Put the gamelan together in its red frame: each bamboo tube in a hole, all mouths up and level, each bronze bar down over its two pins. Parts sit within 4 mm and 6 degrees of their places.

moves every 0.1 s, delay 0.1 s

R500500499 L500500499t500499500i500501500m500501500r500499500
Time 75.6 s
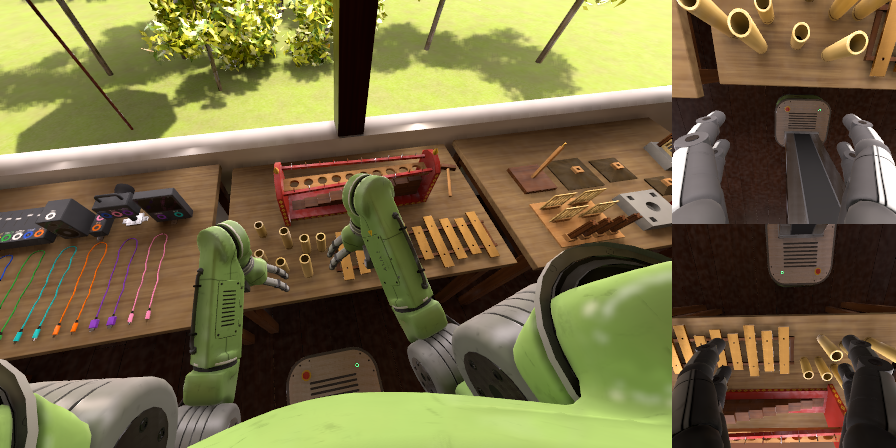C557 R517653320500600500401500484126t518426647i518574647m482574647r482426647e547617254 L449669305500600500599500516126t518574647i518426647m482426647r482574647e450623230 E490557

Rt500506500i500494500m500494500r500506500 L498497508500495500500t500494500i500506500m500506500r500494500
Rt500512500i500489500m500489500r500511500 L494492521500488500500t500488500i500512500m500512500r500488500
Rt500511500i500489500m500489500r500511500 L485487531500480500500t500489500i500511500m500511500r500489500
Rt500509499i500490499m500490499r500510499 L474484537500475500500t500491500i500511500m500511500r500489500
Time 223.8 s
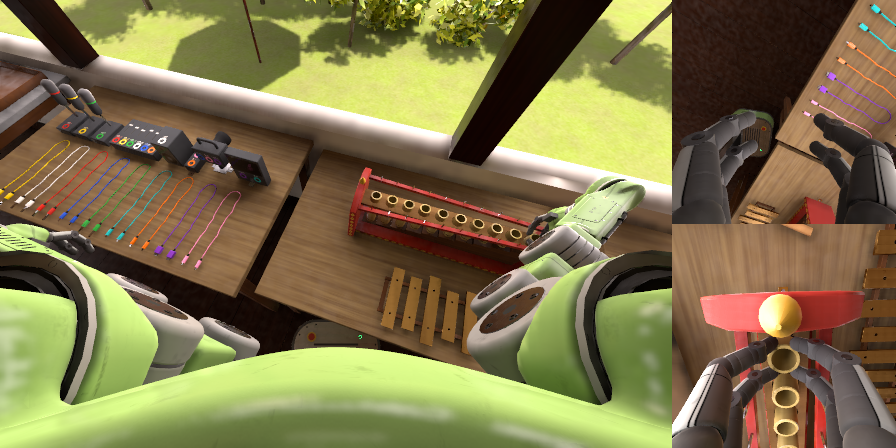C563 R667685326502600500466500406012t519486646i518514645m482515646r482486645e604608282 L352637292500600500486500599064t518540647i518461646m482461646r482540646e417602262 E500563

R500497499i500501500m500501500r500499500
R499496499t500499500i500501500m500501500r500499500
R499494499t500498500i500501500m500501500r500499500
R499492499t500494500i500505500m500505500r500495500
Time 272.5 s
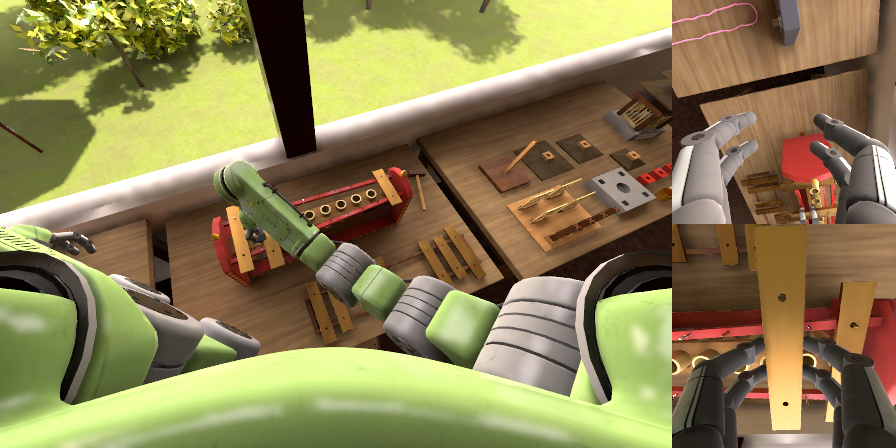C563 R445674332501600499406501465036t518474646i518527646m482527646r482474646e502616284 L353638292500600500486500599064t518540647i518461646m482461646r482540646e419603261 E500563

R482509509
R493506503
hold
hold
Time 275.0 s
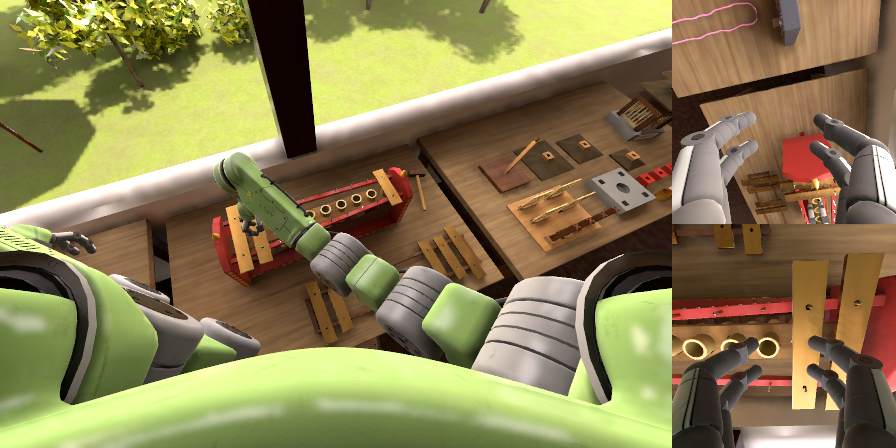C563 R453672336499600500407499464060t518462647i518538646m482538647r482462647e510621283 L353638292500600500486500599064t518540647i518461646m482461646r482540646e419603261 E500563

R556495499t500498500
R556499499
R556502499
R556504499
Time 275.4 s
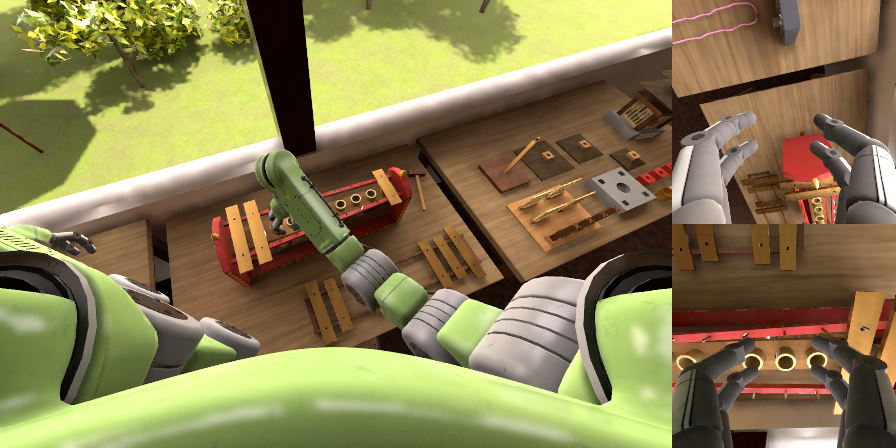C563 R476671336499600501407499464063t518460647i518540646m482540646r482460647e524629277 L353638292500600500486500599064t518540647i518461646m482461646r482540646e418603262 E500563

R556506499
R557508499
R556509499
R556510499
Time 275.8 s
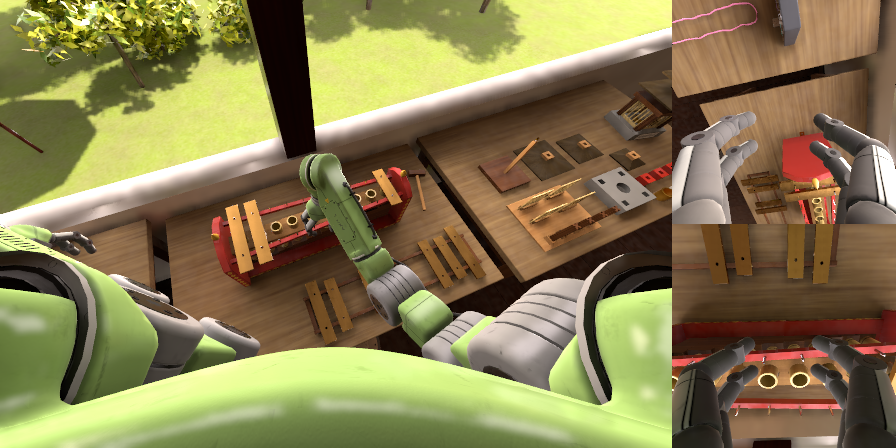C563 R500674335499600500407499464063t518460647i518540646m482540646r482460647e536633270 L353638292500600500486500599064t518540647i518461646m482461646r482540646e418603262 E500563

R555511499
R555512499 L501499499
R555513499
R554513499
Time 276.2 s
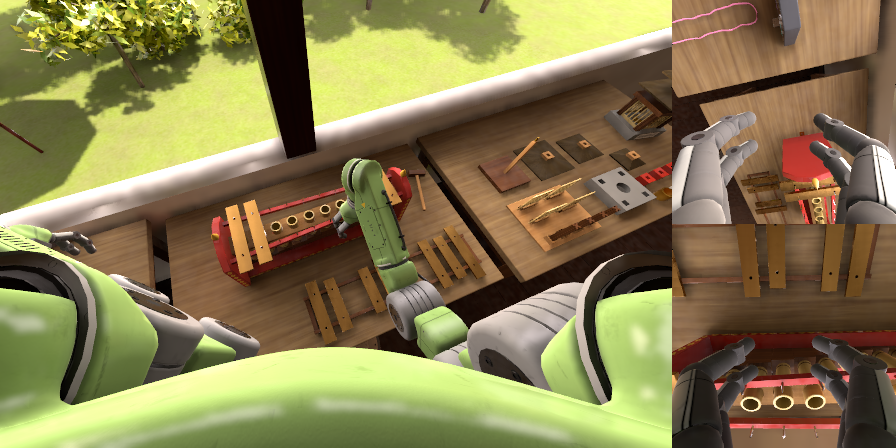C563 R523679335499600500407499464063t518460647i518540646m482540646r482460647e545636264 L353638292500600500486500599064t518540647i518461646m482461646r482540646e418603262 E500563

R554513499
R554514498
R554515499
R553516499
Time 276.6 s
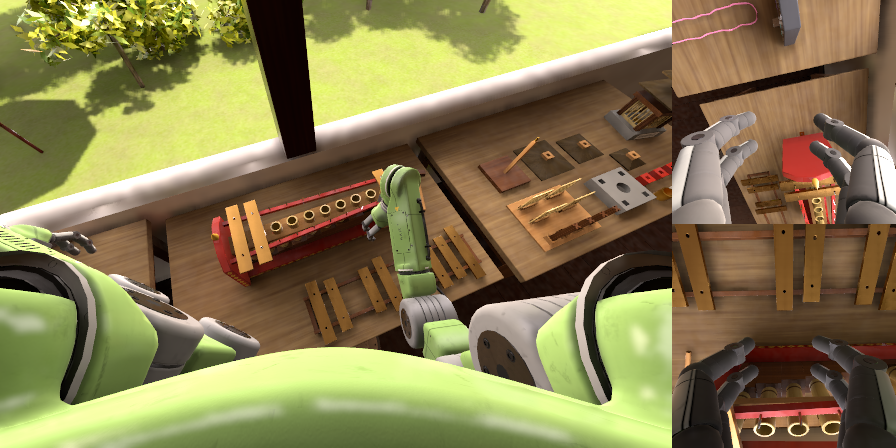C563 R546685334499600500407499464063t518460647i518540646m482540646r482460647e550638259 L352638292500600500486500599064t518540647i518461646m482461646r482540646e418603262 E500563

R553515499
R553515499
R553516499
R553517499
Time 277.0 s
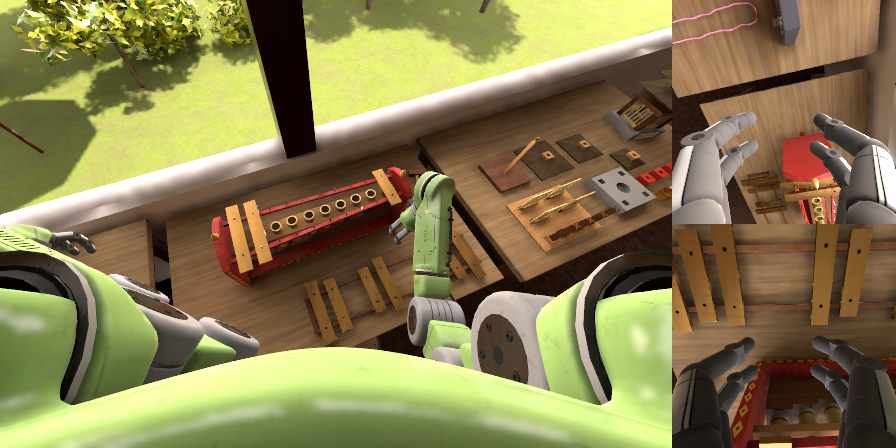C563 R569691334499600500407499464063t518460647i518540646m482540646r482460647e554639259 L352638292500600500486500599064t518540647i518461646m482461646r482540646e418603262 E500563

R553516499
R552517499
R552517500
R552517500
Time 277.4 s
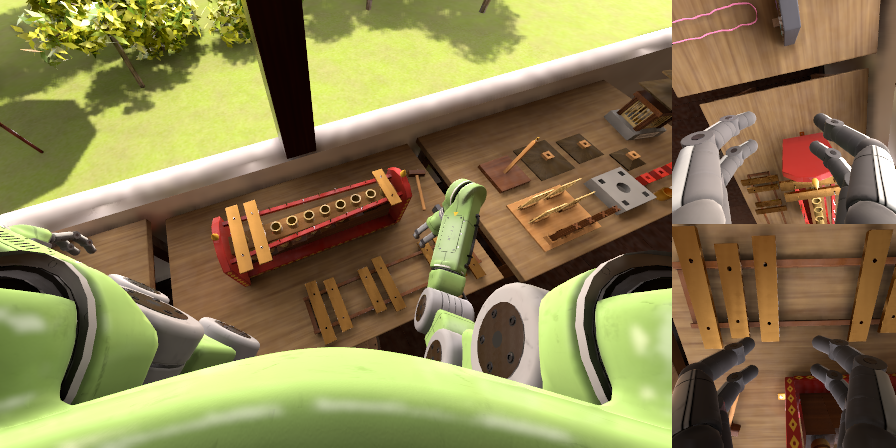C563 R591699334499600500407499464063t518460647i518540646m482540646r482460647e560639264 L352638292500600500486500599064t518540647i518461646m482461646r482540646e418603262 E500563

R552518499
R552519499
R551520499
R549523500
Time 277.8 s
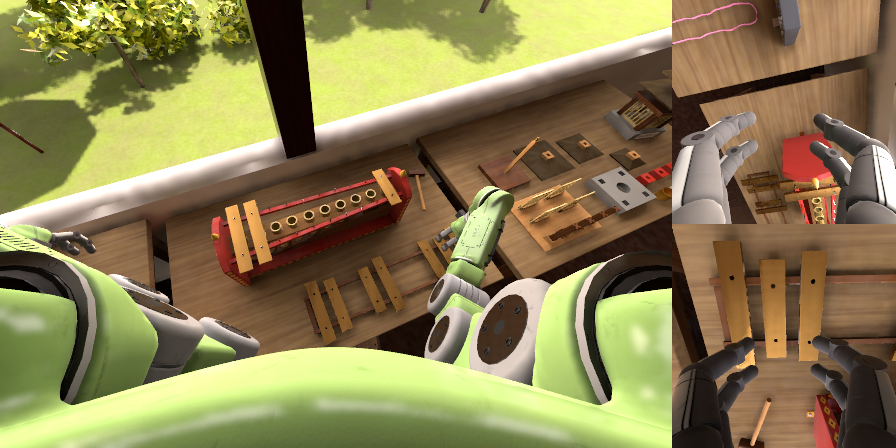C563 R613707333499600500407499464063t518460647i518540646m482540646r482460647e570637271 L352638292500600500486500599064t518540647i518461646m482461646r482540646e417603262 E500563

R545527500
R539530500
R525528500
R512523500
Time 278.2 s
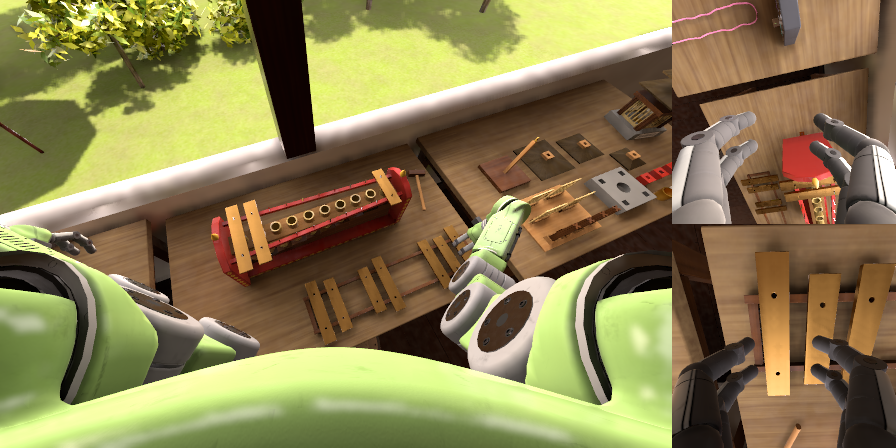C563 R629720333499600499407499464064t518460647i518540646m482540646r482460647e581633278 L352638292500600500486500599064t518540647i518461646m482461646r482540646e417603261 E500563

R503513500
R500503500
hold
hold
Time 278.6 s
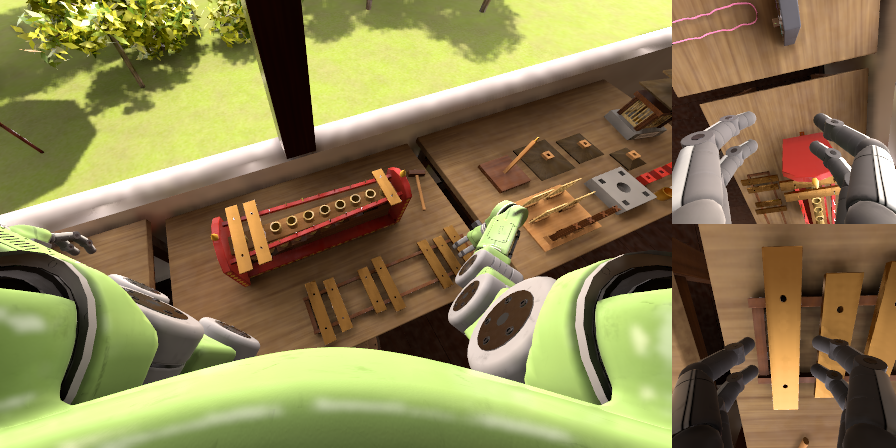C563 R630723333500600500407500464064t518460647i518540646m482540646r482460647e583632279 L352638292500600500486500599064t518540647i518461646m482461646r482540646e417603261 E500563

R500500499
hold
R500505499t500506500i500494500m500494500r500506500
R500513499t500511500i500489500m500489500r500511500
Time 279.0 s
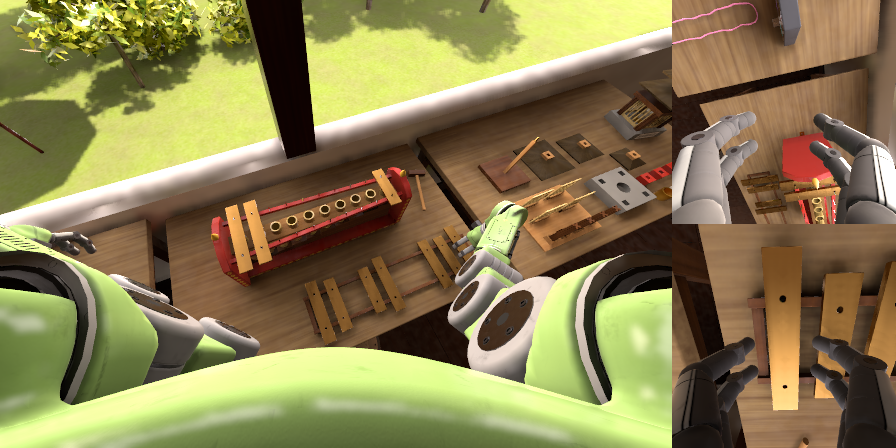C563 R630724333500600500407500464061t518461647i518539646m482539646r482461647e583632280 L352638292500600500486500599064t518540647i518461646m482461646r482540646e417603262 E500563

R500517499t500512500i500488500m500488500r500512500
R500514500t500511500i500488500m500488500r500512500
R500508500t500504499i500494499m500494499r500506499
Rt500508498i500487497m500488497r500512497
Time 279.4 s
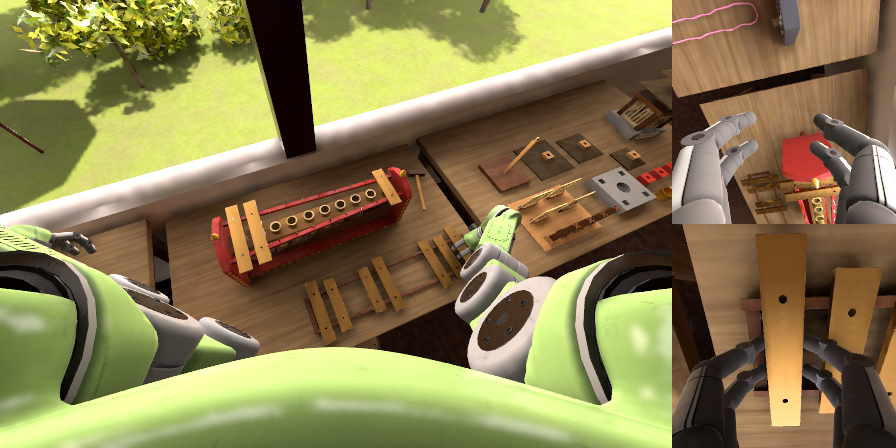C563 R630730333500600500407500464039t518473647i518528647m482528647r482473647e586629283 L352638292500600500486500599064t518540647i518461646m482461646r482540646e417603262 E500563

Rt500514495i500479493m500480493r500519493
Rt500515495i500479493m500479493r500521493
Rm500480494
hold
R500496499t500514496r500520494
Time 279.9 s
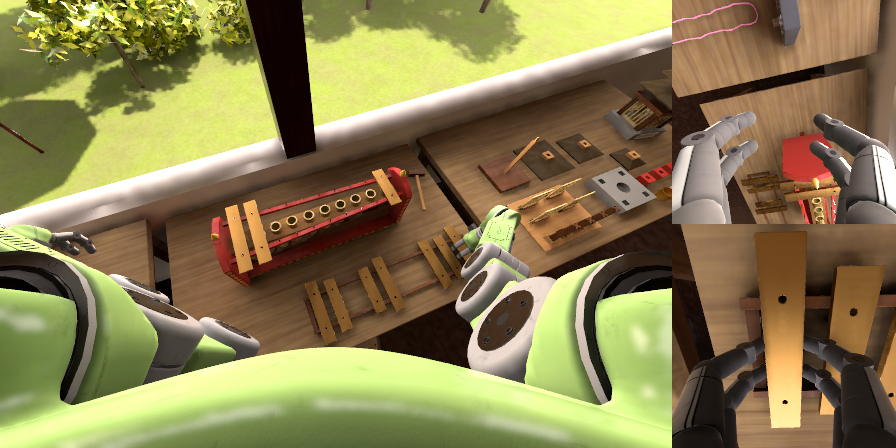C563 R630730333500600500407500464036t518474646i518526646m482526646r482474646e586629283 L352638292500600500486500599064t518540647i518461646m482461646r482540646e417603262 E500563

R500489499
R501480499
R501473500501501500500
R500477499
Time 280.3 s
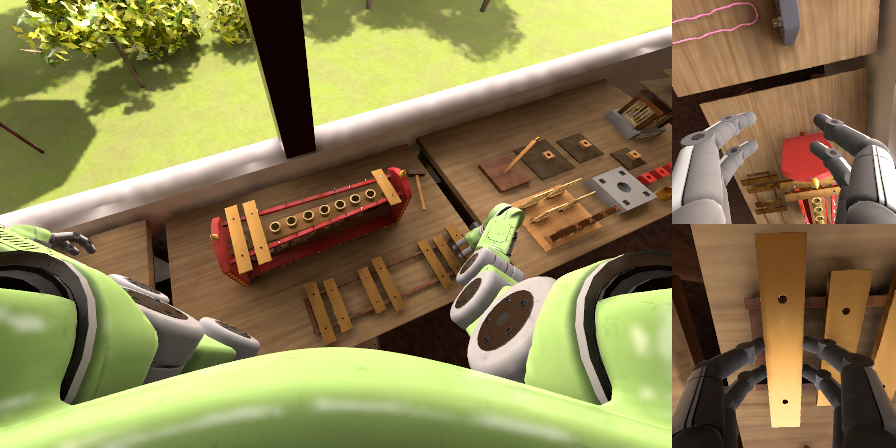C563 R630724332500600500407500464036t518474646i518526646m482526646r482474646e582632279 L352638292499600500486500599064t518540647i518461646m482461646r482540646e417603261 E500563

R500484499
hold
hold
hold
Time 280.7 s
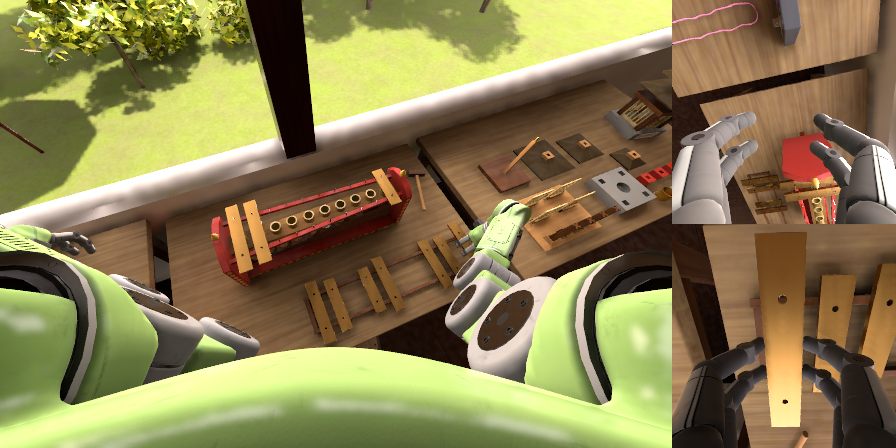C563 R630721333500600500406500465036t518474646i518526646m482526646r482474646e582633278 L352638292500600500486500599064t518540647i518461646m482461646r482540646e417603261 E500563

R488486499
R474474496
R463466494
R458463494
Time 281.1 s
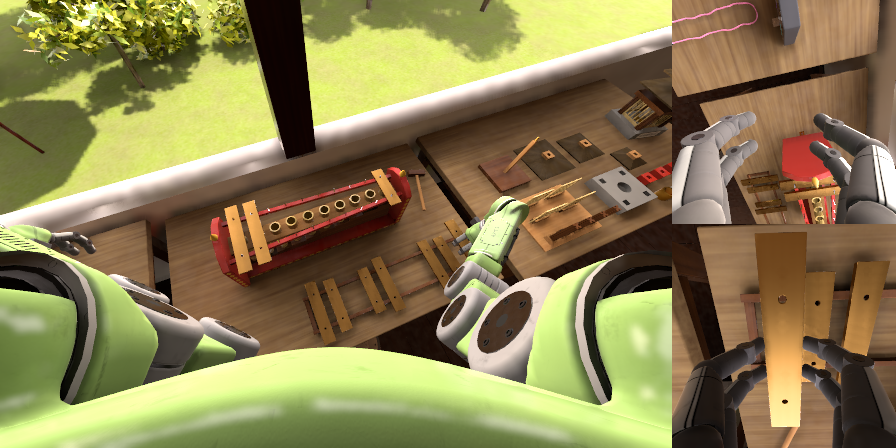C563 R621712331500600500406500465036t518474646i518526646m482526646r482474646e573637272 L352638292499600500486500599064t518540647i518461646m482461646r482540646e417603261 E500563

R455463494
R454465495
R453467496
R452469496
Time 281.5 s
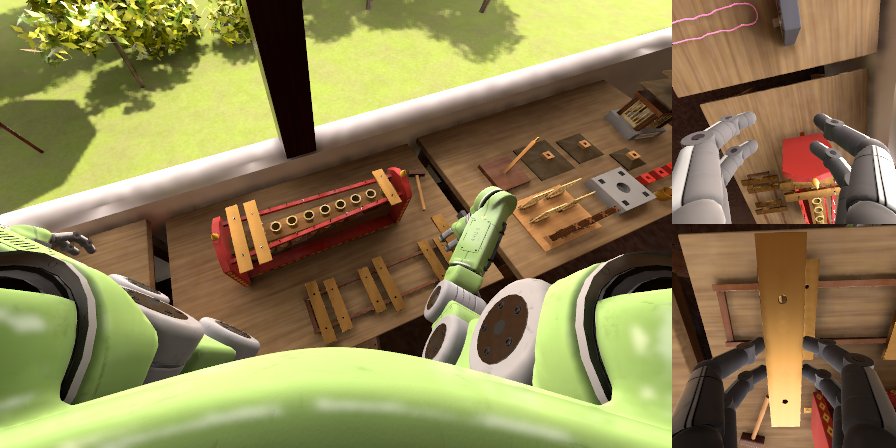C563 R601698330501600501406501465036t518474646i518526646m482526646r482474646e562639263 L352638292500600500486500599064t518540647i518461646m482461646r482540646e418603262 E500563

R451471496
R449472496
R448474496
R448476497
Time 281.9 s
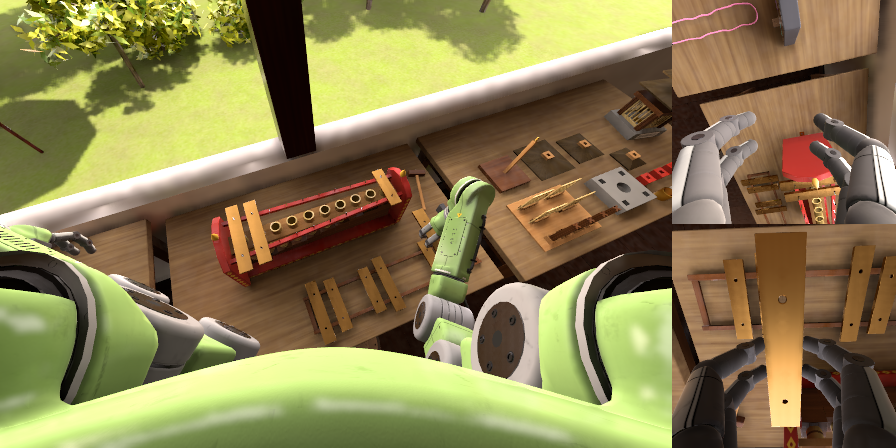C563 R582687329501600501406501465036t518474646i518526646m482526646r482474646e556638258 L352638292500600500486500599064t518540647i518461646m482461646r482540646e417603261 E500563

R447478498
R446479498e492492496 Le500501500
R446481499
R446482499
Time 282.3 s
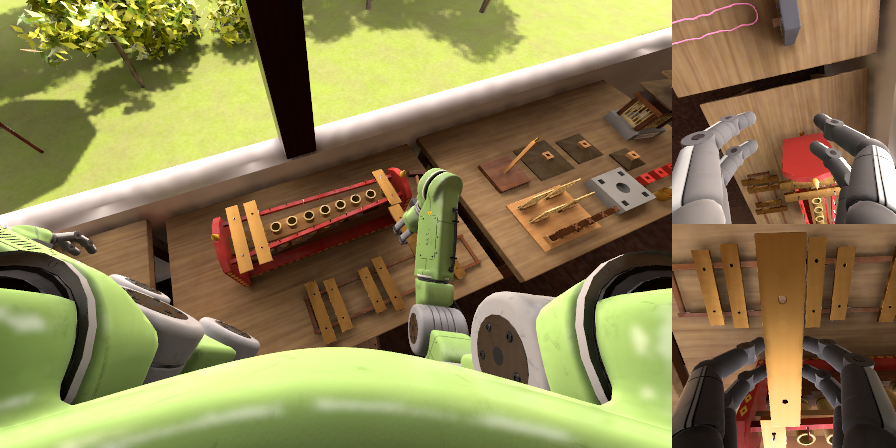C563 R557679329501600500406501465036t518474646i518526646m482526646r482474646e552637255 L352639292500600500486500599064t518540647i518461646m482461646r482540646e418605262 E500563

R445484500
R445485500
R445486501
R445487502
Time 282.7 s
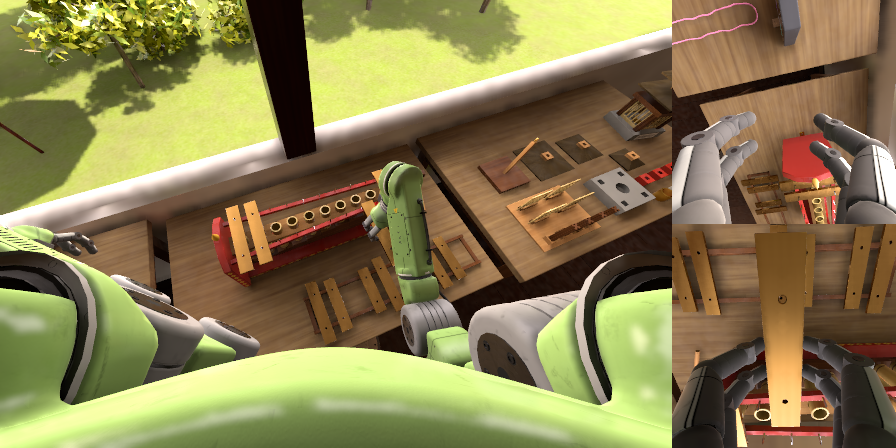C563 R533673330501600500406501465036t518474646i518526646m482526646r482474646e548635258 L352639292500600500486500599064t518540647i518461646m482461646r482540646e418605262 E500563

R445488503
R445489503
R445491503
R445492504
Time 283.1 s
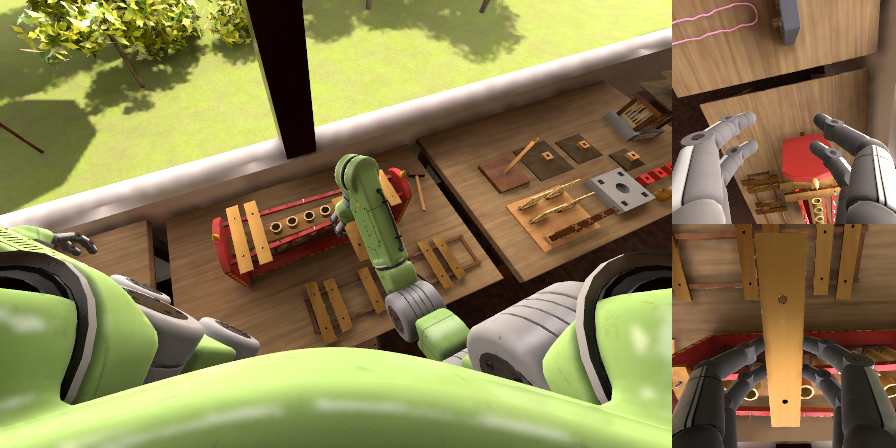C563 R508670332501600500406501465036t518474646i518526646m482526646r482474646e540633267 L352639292500600500486500599064t518540647i518461646m482461646r482540646e418605261 E500563

R445492505
R444493506
R445495506
R445496507
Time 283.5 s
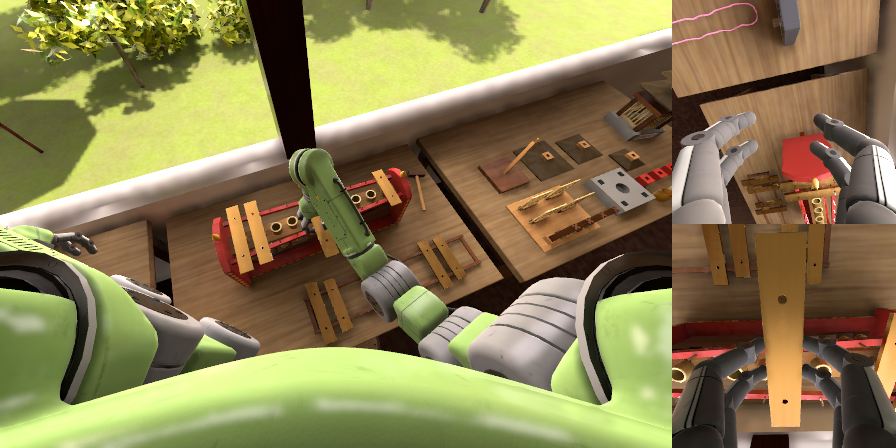C563 R484668335501600500406501465036t518474646i518526646m482526646r482474646e527630276 L353639292500600500486500599064t518540647i518461646m482461646r482540646e418605261 E500563

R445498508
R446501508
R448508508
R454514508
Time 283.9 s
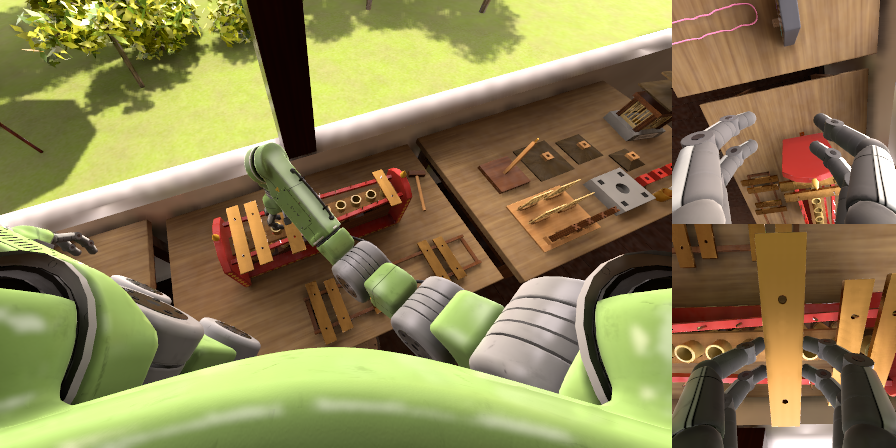C563 R461670339501600499406501465036t518474646i518526646m482526646r482474646e513623284 L353639292500600500486500599064t518540647i518461646m482461646r482540646e419604261 E500563

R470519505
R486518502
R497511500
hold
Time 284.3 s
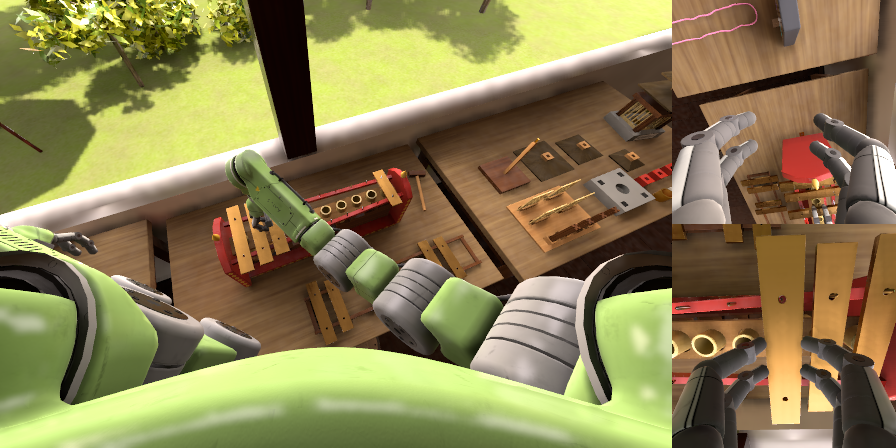C563 R452678341500600500406500465020t518481644i518517643m482517644r482481644e507620287 L353639292500600500486500599064t518540647i518461646m482461646r482540646e419604261 E500563

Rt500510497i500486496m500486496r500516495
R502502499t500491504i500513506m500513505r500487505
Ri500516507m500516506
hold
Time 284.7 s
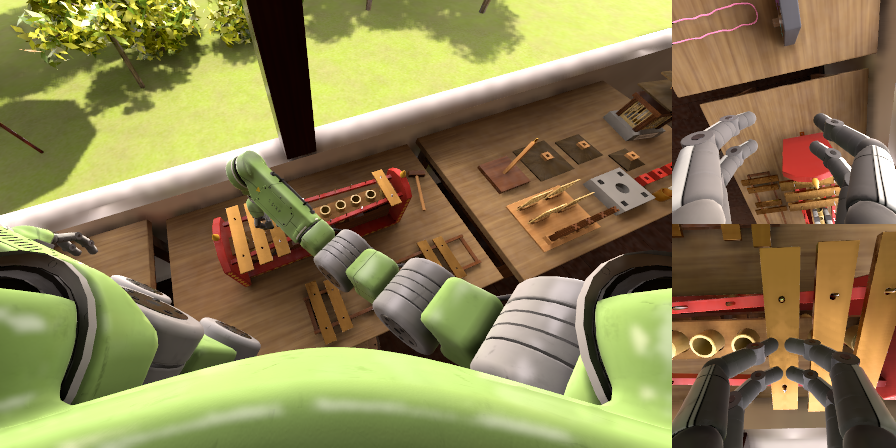C563 R452678341500600500406500465021t518480646i518517645m482517645r482483645e507620287 L353639292500600500486500599064t518540647i518461646m482461646r482540646e418605262 E500563

hold
hold
R502496499t500496500i500505500m500504500r500496500
R502493497t500490500i500510500m500509500r500491500
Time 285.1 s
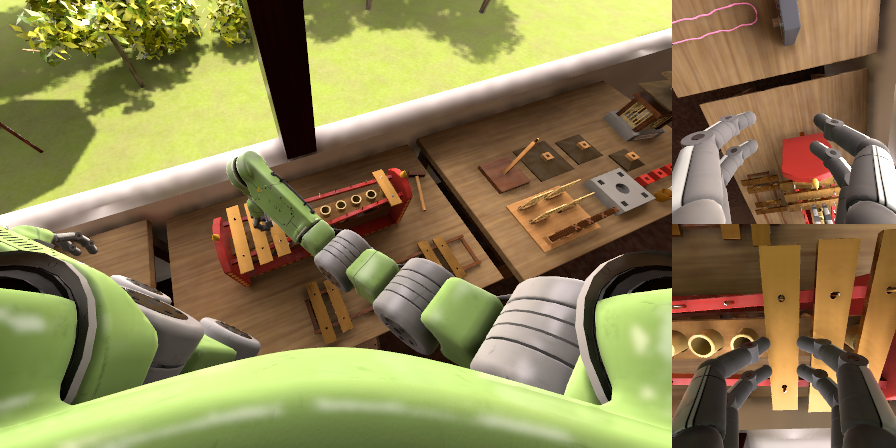C563 R452678341500600500406500465031t518477646i518523647m482524646r482477646e507620287 L353639292500600500486500599064t518540647i518461646m482461646r482540646e419604261 E500563

R506490491t500486500i500514500m500514500r500486500
R511487482t500487500i500513500m500514500r500486500
R518486470i500509500
R524488461
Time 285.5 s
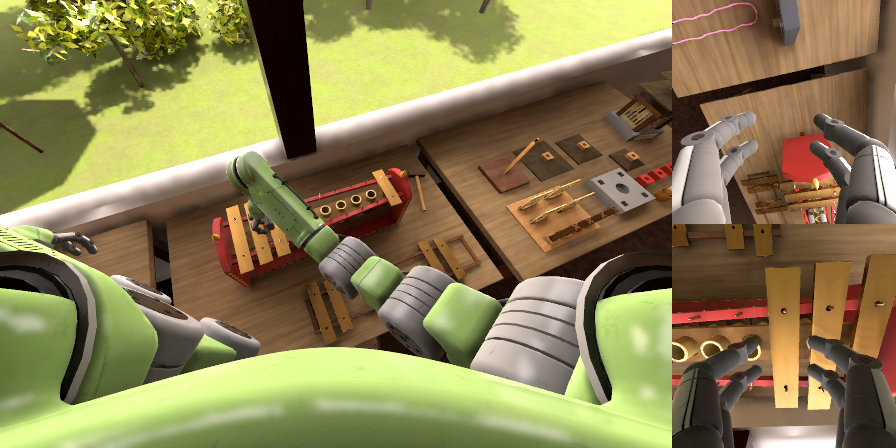C563 R456673334499600501406500465061t518461647i518538647m482538646r482462646e512625281 L353639292500600500486500599064t518540647i518461646m482461646r482540646e419604261 E500563

R528494456
R528501454
R527510456
R526517458
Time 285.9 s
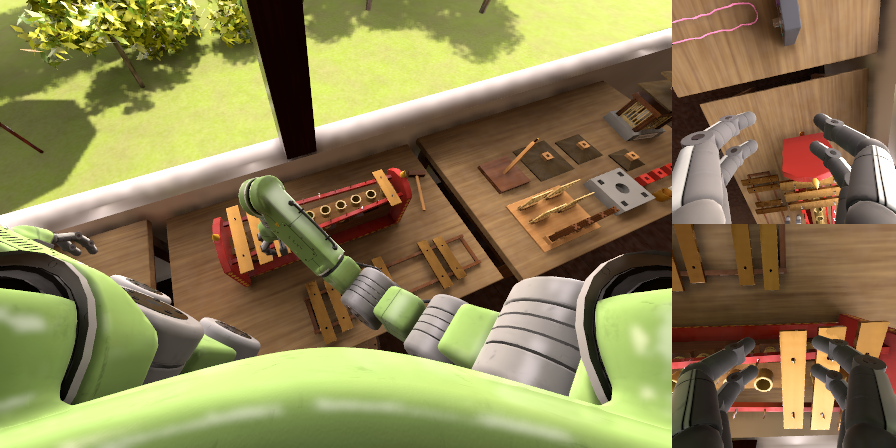C563 R467673316499600501406499465063t518460647i518540647m482540646r482460646e523635268 L353639292500600500486500599064t518540647i518461646m482461646r482540646e418604262 E500563

R524524460
R523530462
R522534465
R520537468
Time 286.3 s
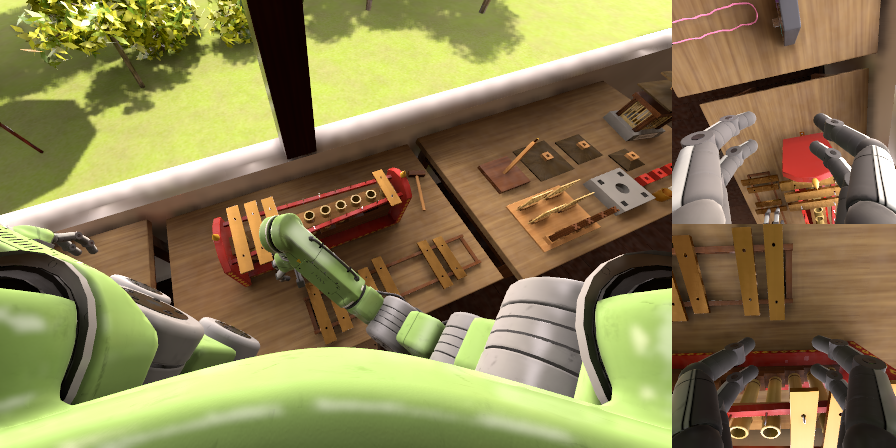C563 R476686299500600501406500465063t518460647i518540647m482540646r482460646e537643255 L353639292500600500486500599064t518540647i518461646m482461646r482540646e418604262 E500563

R518540471
R517541473
R516542474
R515543475
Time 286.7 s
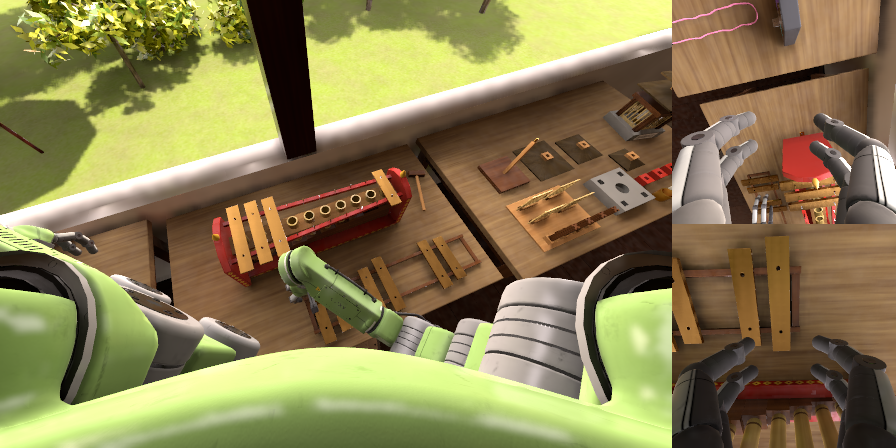C563 R483704287500600500406500465063t518460647i518540647m482540646r482460646e548647246 L353639292500600500486500599064t518540647i518461646m482461646r482540646e418605262 E500563

R514543477
R513540479
R510532485
R506524492
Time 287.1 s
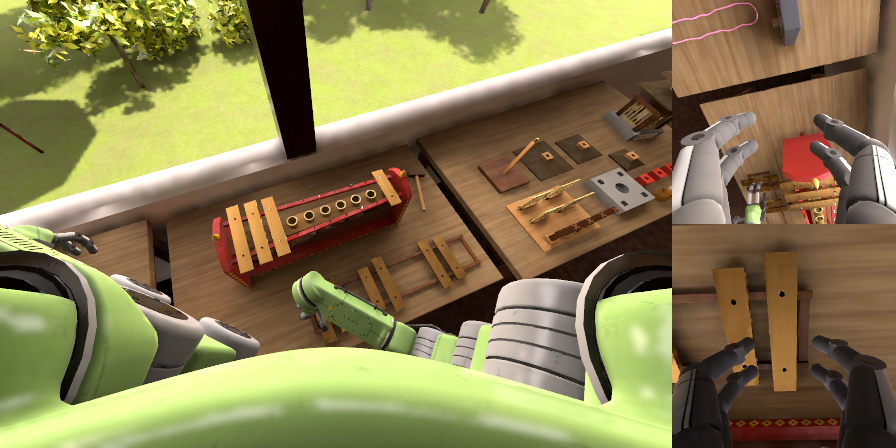C563 R488721279500600500406500465063t518460647i518540647m482540646r482460646e555648242 L353639292500600500486500599064t518540647i518461646m482461646r482540646e418605262 E500563

R503513497
hold
hold
hold
R500509499t500506500i500494500m500494500r500506500e498508501
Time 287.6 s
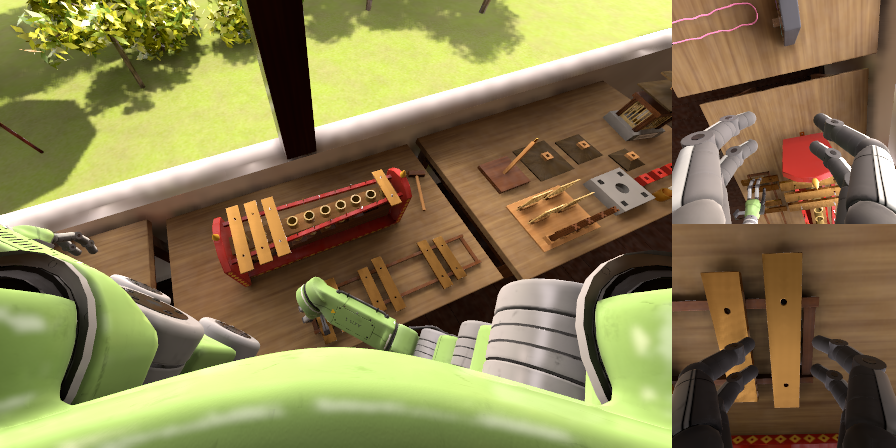C563 R488724278500600500406500465063t518460647i518540647m482540646r482460646e555648242 L353639292500600500486500599064t518540647i518461646m482461646r482540646e418605262 E500563

R500517499t500511500i500489500m500489500r500511500
R500516499t500512500i500488500m500488500r500512500
R499509500t500511500i500488500m500488500r500512500
R500505500t500503499i500495499m500496499r500504499
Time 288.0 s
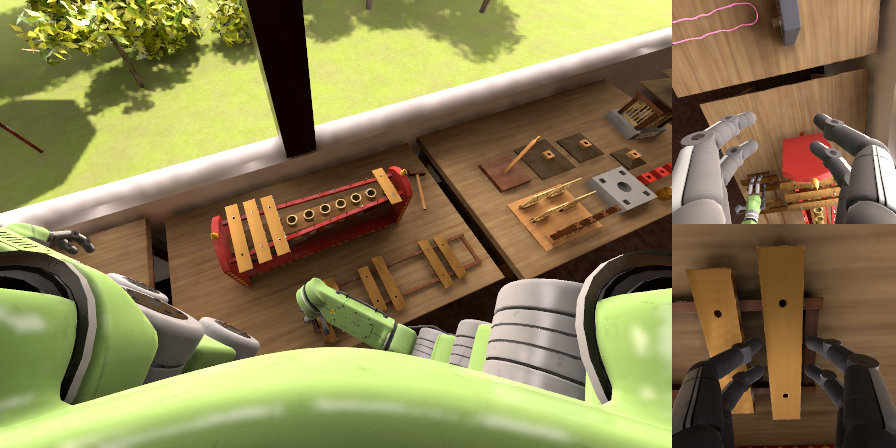C563 R488728278500600500406500465041t518472647i518529647m482529647r482471646e554648243 L353637292500600500486500599064t518540647i518461646m482461646r482540646e418603262 E500563

R500501499500500500500t500507498i500490497m500490498r500509498
R501501499t500513496i500482494m500483495r500517495
Rt500515495i500479493m500480493r500520493
Rm500481494r500520494
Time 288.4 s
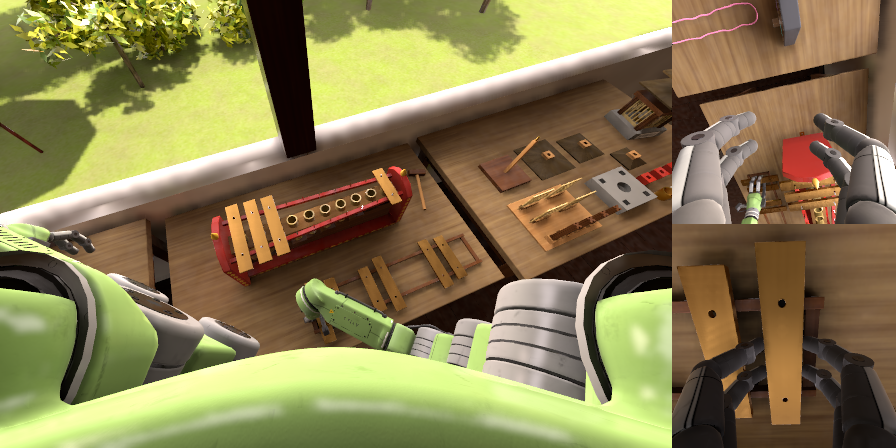C563 R488729278500600500406500465036t518474646i518526646m482526646r482474646e554648243 L353637292500600500486500599064t518540647i518461646m482461646r482540646e418603262 E500563

R501499500t500514496r500519494
R501492500
R501484499
R499477500
R500473499
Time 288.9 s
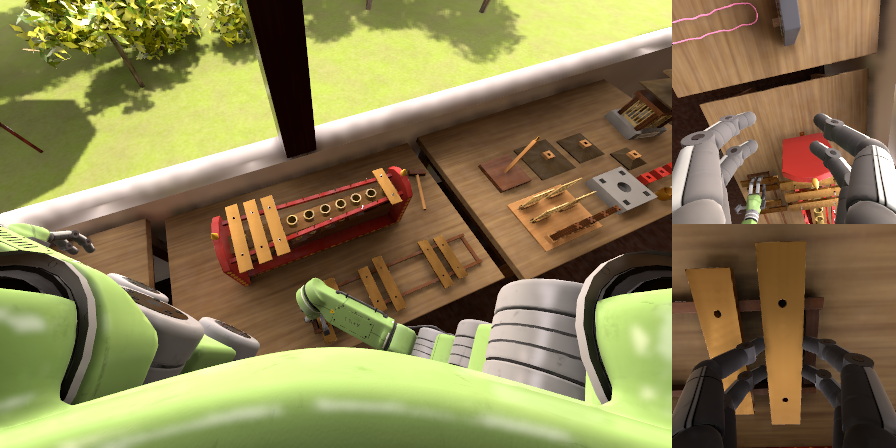C563 R488725278500600500406500465036t518474646i518526646m482526646r482474646e555648242 L353637292500600500486500599064t518540647i518461646m482461646r482540646e418603262 E500563

R500481499
R500492499
hold
hold
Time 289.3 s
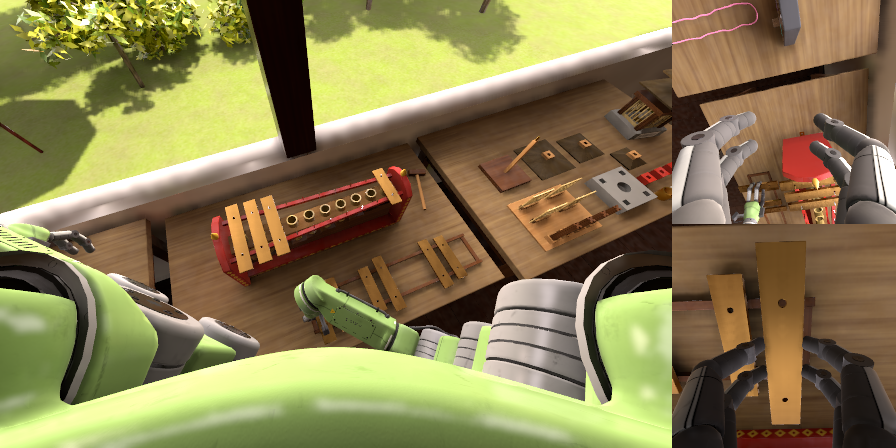C563 R488719278500600500406500465036t518474646i518526646m482526646r482474646e555647242 L353637292500600500486500599064t518540647i518461646m482461646r482540646e418603262 E500563

R501483503
R501466508
R501455513
R502451516
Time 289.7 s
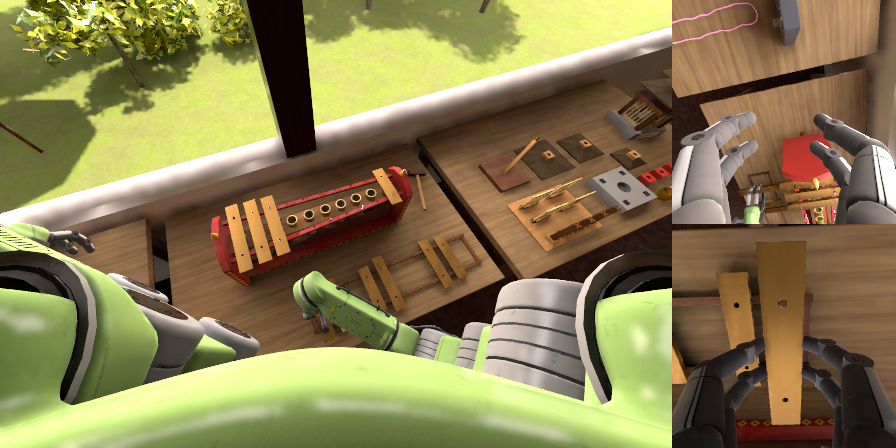C563 R488710281500600500406500465036t518474646i518526646m482526646r482474646e555647242 L353637292500600500486500599064t518540647i518461646m482461646r482540646e418603262 E500563

R501448519
R500448521
R499450524
R498453527
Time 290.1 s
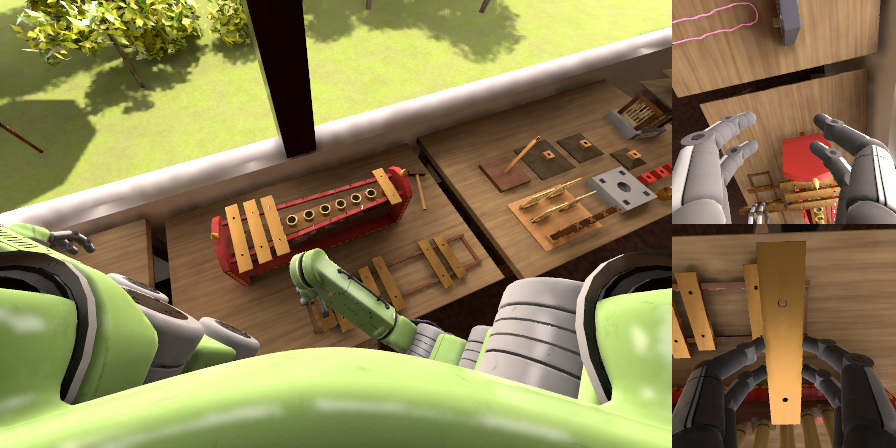C563 R488689289500600500406500465036t518474646i518526646m482526646r482474646e548645246 L353637292500600500486500599064t518540647i518461646m482461646r482540646e418603262 E500563

R496459534
R494466540
R491474545
R488481547
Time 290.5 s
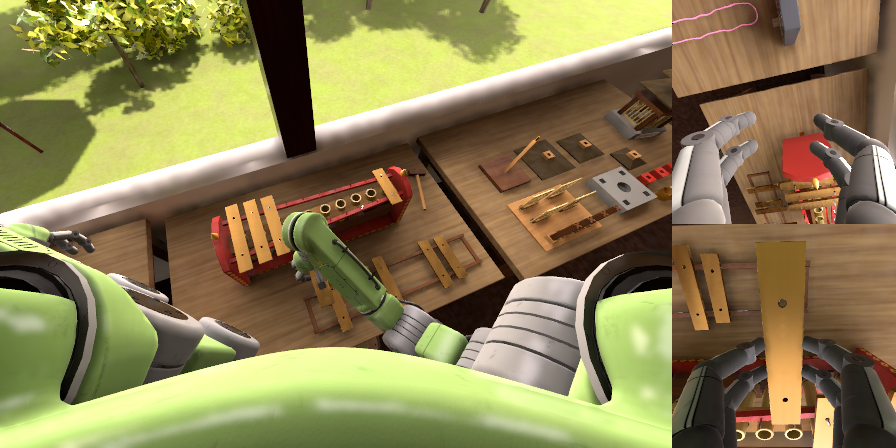C563 R486674305500600500406500465036t518474646i518526646m482526646r482474646e537637258 L353637292500600500486500599064t518540647i518461646m482461646r482540646e418603262 E500563

R485488548
R482493548
R478498547
R475501545
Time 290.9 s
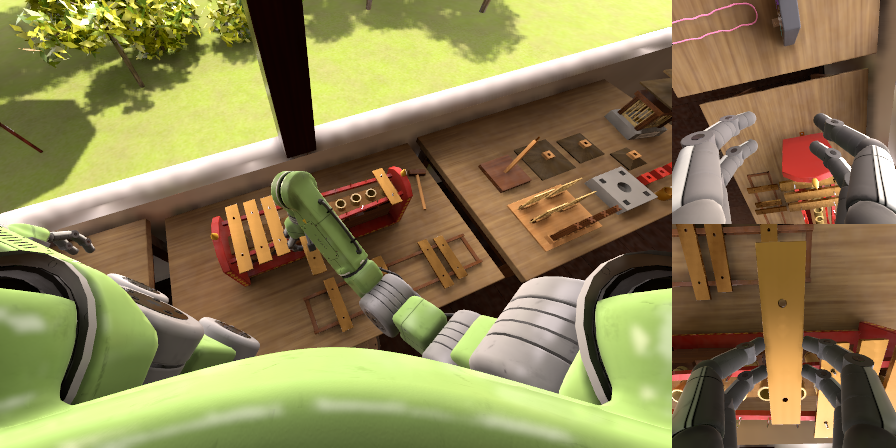C563 R479670326501600499406500465036t518474646i518526646m482526646r482474646e525632274 L353637292500600500486500599064t518540647i518461646m482461646r482540646e418603261 E500563

R473505541
R473507536
R480509525
R488509514
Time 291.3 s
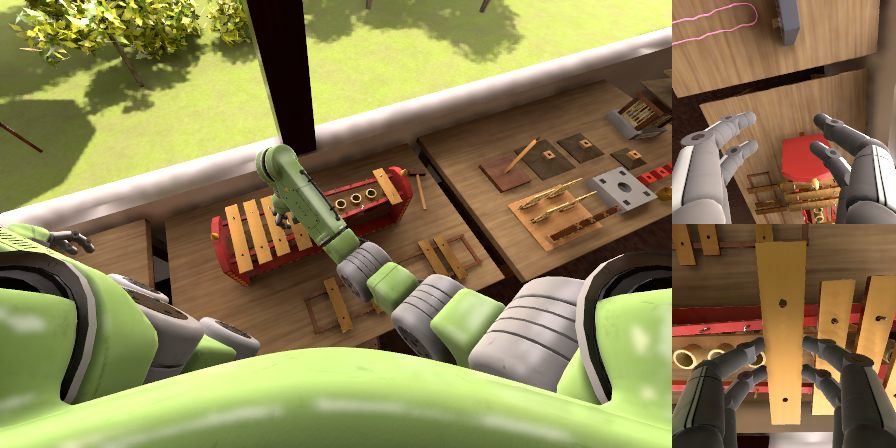C563 R469673342501600499407501465036t518474646i518526646m482526646r482474646e517627284 L353637292500600500486500599064t518540647i518461646m482461646r482540646e418603261 E500563

R495505505
hold
hold
R501498498
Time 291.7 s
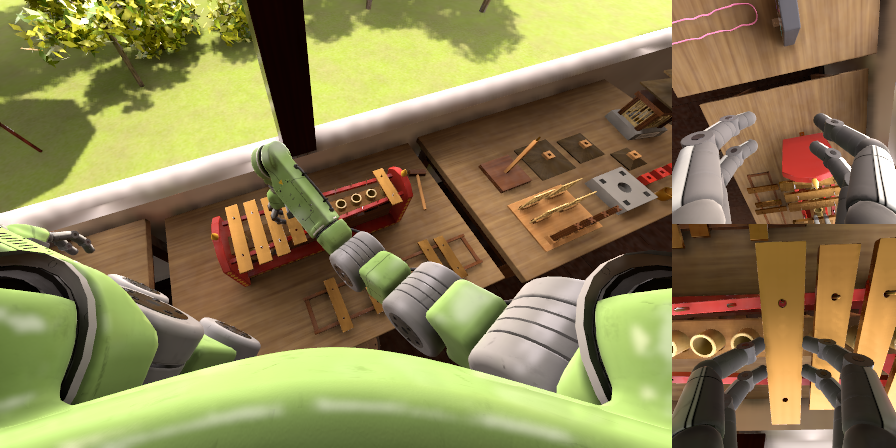C563 R466676346500600500406500465036t518474646i518526646m482526646r482474646e515624287 L353637292500600500486500599064t518540647i518461646m482461646r482540646e419603261 E500563

Re499487501
hold
R500498499
R500497498
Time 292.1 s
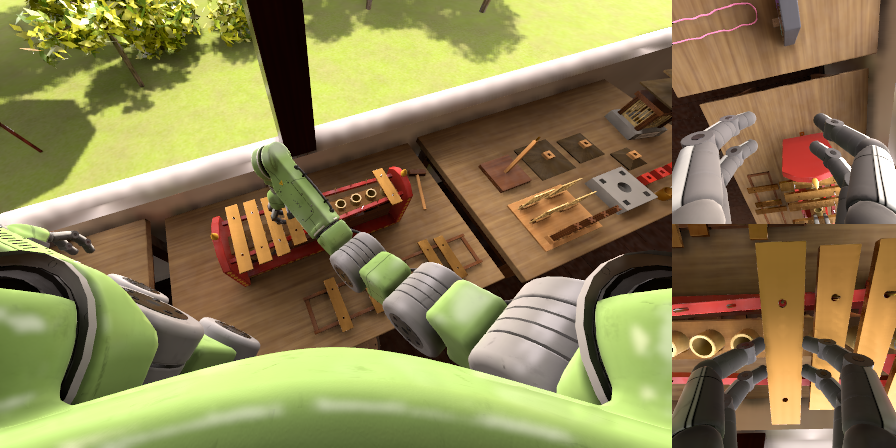C563 R466677346500600500406500465036t518474646i518526646m482526646r482474646e515625287 L353637292500600500486500599064t518540647i518461646m482461646r482540646e418603261 E500563

hold
hold
hold
R501503499500499500500
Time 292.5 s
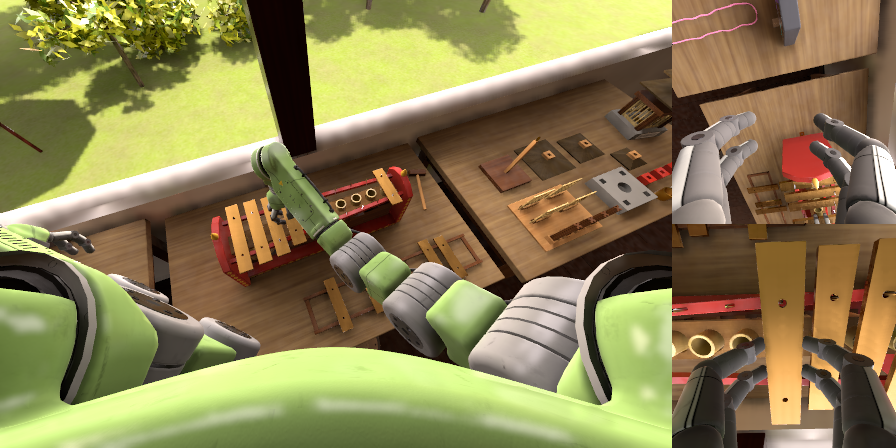C563 R466676346500600500406500465036t518474646i518526646m482526646r482474646e515625287 L353637292500600500486500599064t518540647i518461646m482461646r482540646e418603261 E500563

R502509499
R502512499
R501510499
R501505499
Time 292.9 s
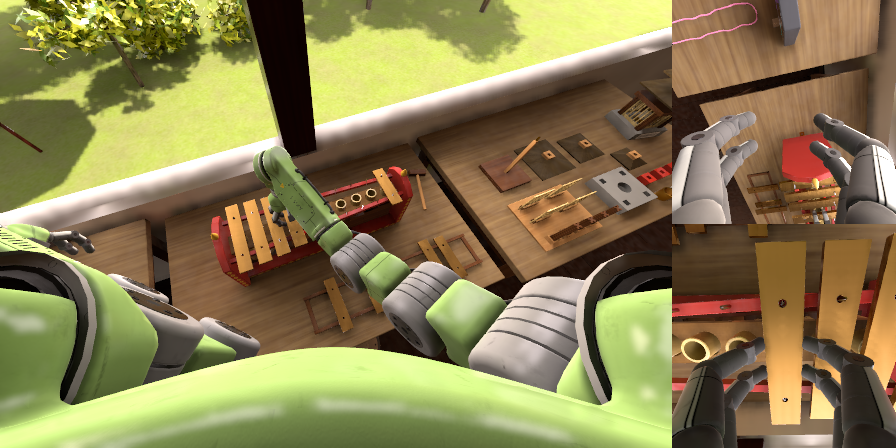C563 R466681346500600500407500464036t518474646i518526646m482526646r482474646e515625287 L353637292500600500486500599064t518540647i518461646m482461646r482540646e418603261 E500563

hold
R501499498
hold
hold
